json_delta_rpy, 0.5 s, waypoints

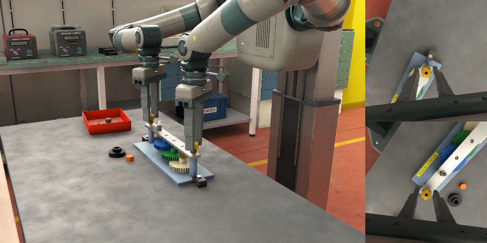R 475 -91 907, 0 0 -100, 84 54 0, 37. L 475 202 908, 0 -1 -100, 81 58 0, 37. Base. Camera 959 1064 1286, -44 -84 -30, -89 46 0

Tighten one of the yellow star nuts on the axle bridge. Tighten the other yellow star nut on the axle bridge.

{"right": {"position": {"x": 0.0, "y": 0.0, "z": -2.0}, "rotation": {"roll": 0.3, "pitch": -0.1, "yaw": 42.5}}, "left": {"position": {"x": 0.0, "y": 0.0, "z": -0.6}, "rotation": {"roll": 0.4, "pitch": -0.1, "yaw": 43.4}}, "base": {"forward": 0.2, "left": 0.1, "turn_left": 0.0}}
